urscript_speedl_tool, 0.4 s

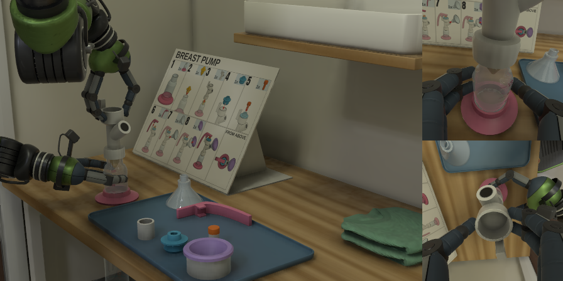R -216 339 1451, -1 100 2, -81 0 -58, 40, tips 0 -28 145, 12 28 146, -12 29 146. L -221 480 1449, 78 29 55, 58 1 -82, 43, tips 0 30 144, 12 -30 146, -12 -30 146. Base. Camera 1334, -1 27 96, 100 2 0

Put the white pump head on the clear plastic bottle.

speedl(in_tool([0.000, 0.001, 0.006, 0.00, 0.00, 0.00]), a=5) # right
rq_move(204) # right
set_thumb([0.000, 0.000, 0.000]) # right
set_index([0.000, 0.000, 0.000]) # right
set_middle([0.000, 0.000, 0.000]) # right
speedl(in_tool([0.000, 0.000, 0.000, 0.00, 0.00, 0.00]), a=5) # left
rq_move(197) # left
set_thumb([0.000, 0.000, 0.000]) # left
set_index([0.000, 0.000, 0.000]) # left
set_middle([0.000, 0.000, 0.000]) # left
set_base([0.000, 0.000, 0.000])
